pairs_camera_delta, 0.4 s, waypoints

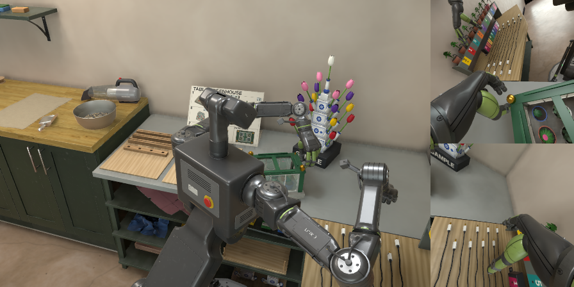R 524 209 1189, 1 85 53, 74 -36 57, 96, tips 15 -12 123, 21 106 124, 4 106 125, -13 107 122, -28 104 102. L 382 78 1518, 2 85 53, -32 -49 81, 29, tips 15 -25 124, 24 -69 125, 6 -69 125, -10 -40 66, -22 -39 60. Base. Camera 1065, -1 -85 -53

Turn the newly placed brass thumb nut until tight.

R: position x=+0 y=+0 z=+0 thumb thumb_x=+0 thumb_y=+0 thumb_z=+0 | L: position x=-7 y=+0 z=-1 grip=+1 thumb thumb_x=+0 thumb_y=+1 thumb_z=+0 index index_x=+0 index_y=+0 index_z=+0 middle middle_x=+0 middle_y=-1 middle_z=-1 ring ring_x=+0 ring_y=+0 ring_z=+0 little little_x=+0 little_y=+0 little_z=+0 | base forward=+0 left=+0 turn_left=+0.0
